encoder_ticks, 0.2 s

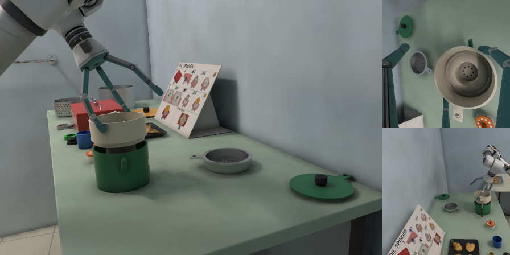R joints 155 20 -97 109 -76 103 120, 522 -48 186, 42 -33 -84, -67 52 -54, 165, tips 0 -96 200, 74 42 199, -75 42 199. Torso joints 110. Base. Camera 350 -849 342, 37 90 -24, 92 -40 -4
3810,2278,945,3290,1183,3225,3415,165,0,-96,200,74,42,199,-75,42,199,110,0,0,2048

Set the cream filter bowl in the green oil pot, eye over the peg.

3804,2276,943,3295,1179,3220,3422,150,0,-96,200,67,40,200,-67,40,200,110,0,0,2048
